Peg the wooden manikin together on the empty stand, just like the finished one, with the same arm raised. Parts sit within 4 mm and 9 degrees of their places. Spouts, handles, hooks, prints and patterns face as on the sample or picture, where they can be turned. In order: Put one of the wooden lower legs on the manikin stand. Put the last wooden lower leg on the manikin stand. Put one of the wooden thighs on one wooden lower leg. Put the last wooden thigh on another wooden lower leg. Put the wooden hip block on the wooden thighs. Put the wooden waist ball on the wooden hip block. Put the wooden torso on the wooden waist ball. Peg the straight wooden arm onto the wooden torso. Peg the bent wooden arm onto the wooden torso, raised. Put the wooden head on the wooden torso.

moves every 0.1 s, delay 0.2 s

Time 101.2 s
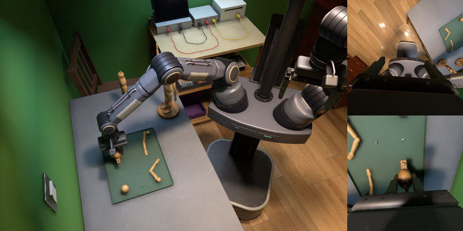C550 R431754410500600500405500467035e490647431 L585637375500600500407500536110e645611413

R501468543500498500500
R502470543500498500500
R502470545501498500500
R502470545501498500500
R501471544500498500500
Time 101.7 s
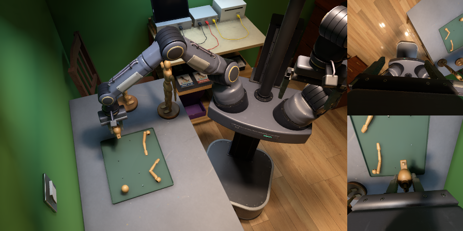C550 R431737433500600500407500464035e494633446 L585637375500600500407500536110e645611413

R501470545500498500500e510485523
R501470544500498500500e510487520
R502471543500498500500
R502471544500498500500
R501470545500498500500
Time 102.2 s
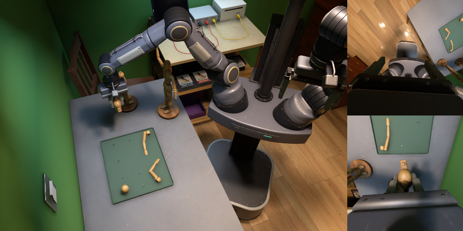C550 R431721457500600500408499460035e500624459 L585637375500600500407500536110e645611413

R501470544500498500500
R501471543501498500500
R501472544501498500500
R501474543500498500500
R502480537
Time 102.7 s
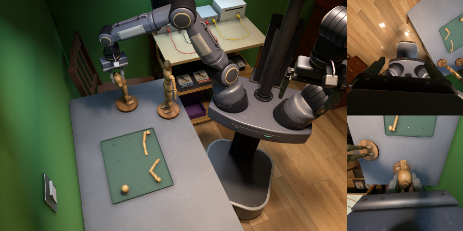C550 R431706481500600500410500457035e504620469 L585637375500600500407500536110e645611413

R502487529500499500500
R502496519
R501504510500499500500
R501507503
R501504500
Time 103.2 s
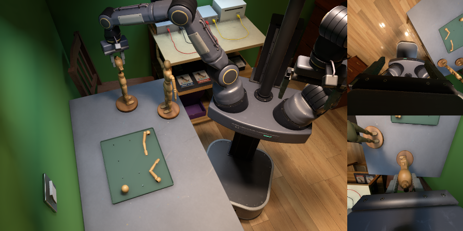C550 R431701494500600500411500455035e503621472 L585637375500600500407500536110e645611413

R502501500
hold
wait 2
R501500501
R501502502
R501503501
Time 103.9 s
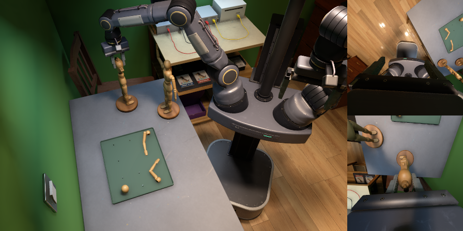C550 R431702494500600500411500454035e502621472 L585637375500600500407500536110e645611413

R501502501
R502502501
R502502501
R501502500
R501504500
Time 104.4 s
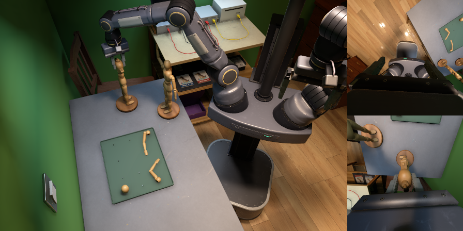C550 R431704495500600500411500454035e502622472 L585637375500600500407500536110e645611413

hold
hold
hold
R502505501
R502507501
R502509501
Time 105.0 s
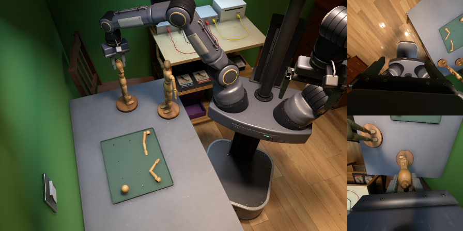C550 R431705495500600500411499454035e502622472 L585637375500600500407500536110e645611413

R502509501
R502509501
R502509500
R501506500
R501504500
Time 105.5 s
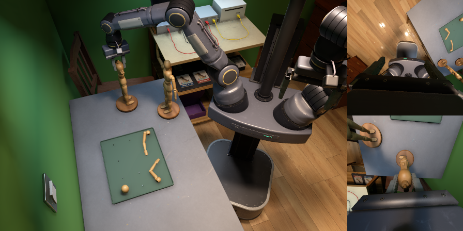C550 R431707495499600500411499454035e501622472 L585637375500600500407500536110e645611413

R502501500
R502499501
R502498501
hold
hold
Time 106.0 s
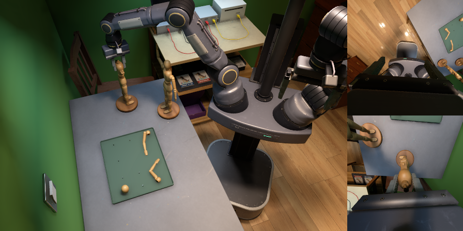C550 R431707495500600500411500454035e501622472 L584637375500600500407500536110e645611413

R502499501500500500515
hold
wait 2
R501499500
hold
R501493500500501500500
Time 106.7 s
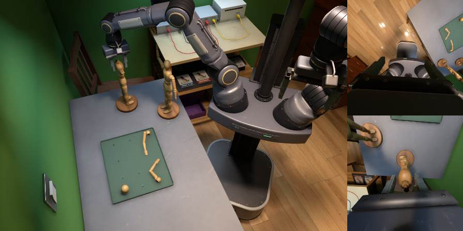C550 R431707495500600500411500454050e501622472 L585637375500600500407500536110e645611413

R502484499500502500500
R505476493500510500500
R509474484500523500500
R512479478500533500500
R513488477500538500500
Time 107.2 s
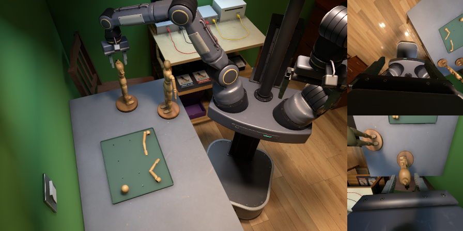C550 R432698491500600500404500471050e506619472 L585637375500600500407500536110e645611413

R512496477500541500500
R511503478500541500500
R513509475500542500500
R515515472500542500500
R516520470500542500500
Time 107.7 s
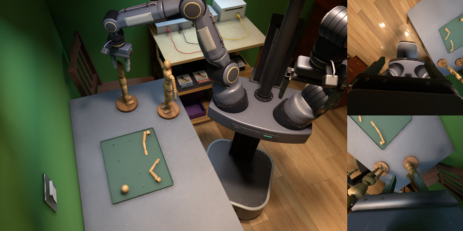C550 R438697478500600500410500545050e514615474 L585637375500600500407500536110e645611413

R517525467499542500500e503499492
R517528466499541500500e500500488
R516528467500541500500
R515527471500541500500
R515526472499541500500
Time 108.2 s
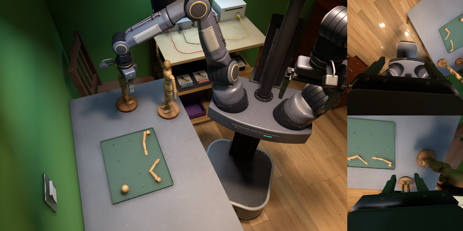C550 R447711460500600501468499595050e515615470 L585637375500600500407500536110e645611413

R514525474499541500500
R513525475500542500500
R512526477500542500500
R511527478500541500500
R510528482500541500500
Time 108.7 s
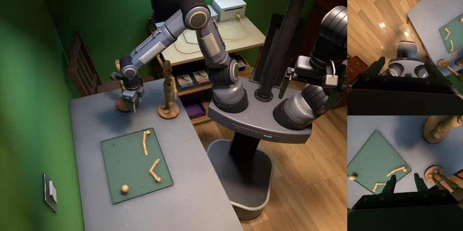C550 R453726445500600501544499590050e512617456 L585637375500600500407500536110e645611413

R509529484499541500500
R507531487499541501500e494517464
R506532490500540501500
R505532491500537500500
R504533494500532500500
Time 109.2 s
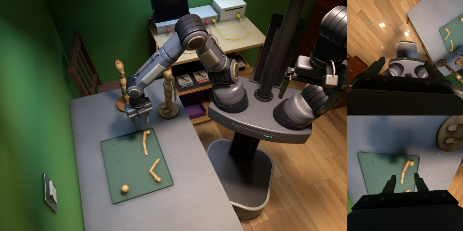C550 R457744436500600500595500532050e509626437 L585637375500600500407500536110e645611413

R503530497499524500500
R502522499499512500500
R501513501
R501505501500500501500
hold
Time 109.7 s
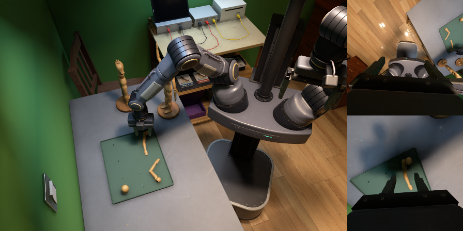C550 R458758435501600500600499496050e503635429 L585637375500600500407500536110e645611413

R502499500500500500500
R501499500
hold
R501502500500500500482 L501499501500500500460
R501508500 L501499501500500500460
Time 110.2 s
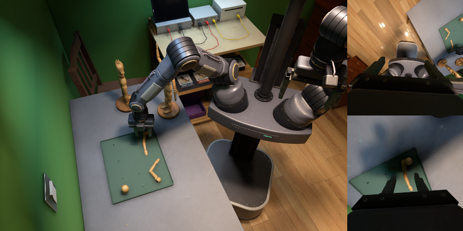C550 R458758434500600500600500496050e503636428 L585637375500600500407500536110e645611413

R501514500 L501500501500500500460
R500519501 L502500501500500500460
R501518501 L502500501500500500460
R501513501 L502499501500500500468
R501508500
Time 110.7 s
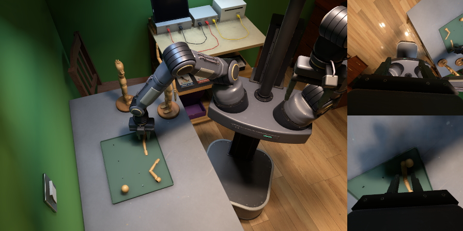C550 R458766434500600500600500496032e499641427 L585637375500600500407500536068e645611413

R501503500
hold
L501500501
hold
hold
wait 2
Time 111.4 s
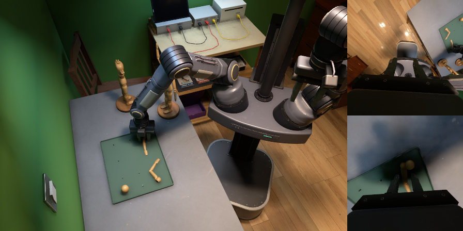C550 R459769434500600500600500496032e497642427 L585637375500600500407500536044e645611413

hold
L503499501
hold
L503499501
hold
hold
R501499501500500500468
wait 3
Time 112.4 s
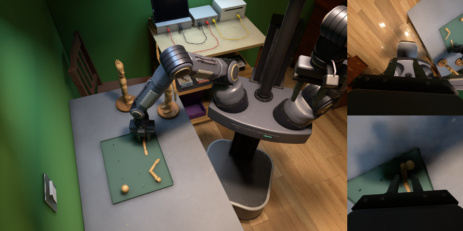C550 R459769434500600500600500496032e497642427 L585636375500600500407500536044e645611413

hold
hold
R501498500
R501489501
R501477504
R501464511500503501500
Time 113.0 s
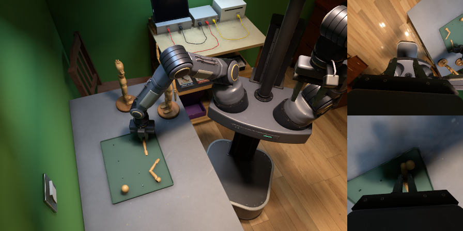C550 R459768434501600500600499496012e498641427 L585636375500600500407500536044e645611413

R501454519500505500500
R502451524500506500500
R502452526500507500500
R501451528500508500500
R501451529500509500500
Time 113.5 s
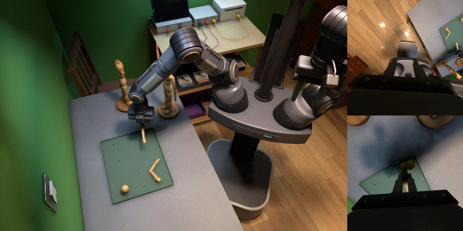C550 R459746443500600500599500488012e510626437 L585636375500600500407500536044e645611413

R502451529501510499500
R502451528501510499500
R501451528500509500500e524486517
R501452528500509500500e522490510
R501452528501510500500e519494504
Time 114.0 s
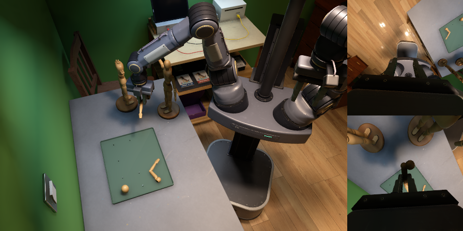C550 R459720458500600499596500471012e523614450 L585636375500600500407500536044e645611413

R501451529501510500500
R501451529501509500500
R502452530500509500500
R504453533500510500500
R505457536500510500500
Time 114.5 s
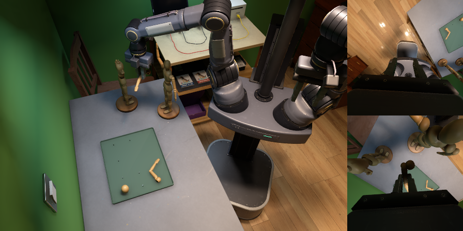C550 R459694473500600500589500454012e531612450 L585636375500600500407500536044e645611413

R507460540501510500500
R510464544501510500500e494498510
R513471547500511500500e490500510
R515478549500511500500e482504505
R517486551501511500500e477506504
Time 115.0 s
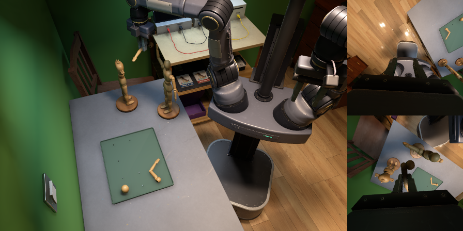C550 R463673495500600500578500438012e528612453 L585636375500600500407500536044e645611413

R519497550501512500500e476506508
R521512546500513500500e476507508
R522527540500513500500e480506509
R521539530500512500500e484506506
R519546520501511500500
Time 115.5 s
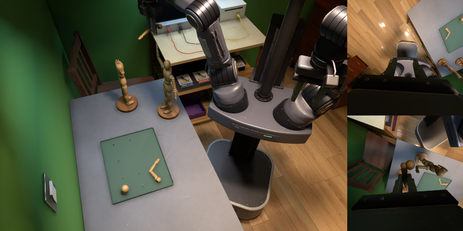C550 R472672521500600499562500421012e516615458 L585636375500600500407500536044e645611413

R517550513501510500500
R516551509501510500500
R516551508501510500500
R515551507500510500500
R515552507500509500500
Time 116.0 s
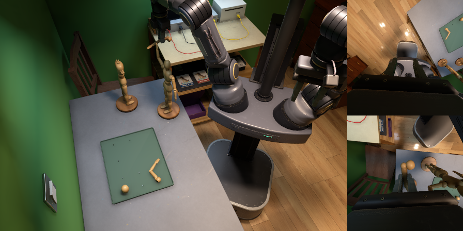C550 R482699530500600500545500410012e514615464 L585636375500600500407500536044e645611413

R516552508500508500500
R514545507501506501500e536496566
R511538506501503501500e525504555
R507530503500501500500 L501500500
R505520502
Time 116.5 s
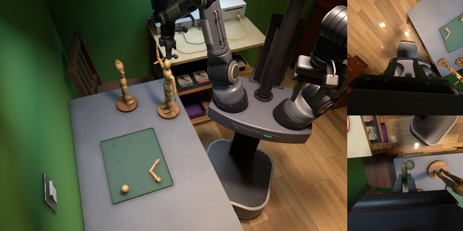C550 R489726534500600500531500405012e528613495 L585636375500600500407500536044e645611413

R503509501
R502501500
hold
hold
hold
